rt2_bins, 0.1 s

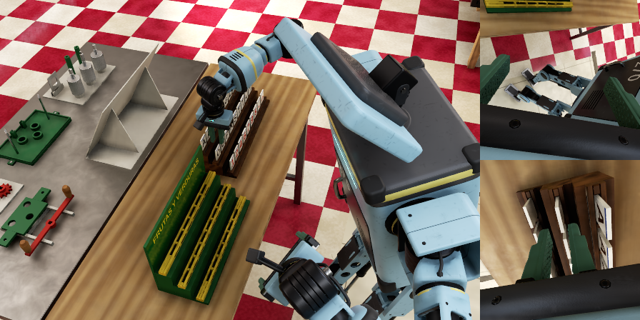R 395 -442 141, -1 -1 -100, 89 -46 0, 20. L 320 211 414, 3 -70 -71, -74 -49 46, 110. Base. Camera 448 701 1253, -7 -68 -73, -99 16 -4

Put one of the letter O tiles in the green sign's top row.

0 129 130 120 128 128 128 208 128 128 128 128 128 128 0 128 128 128
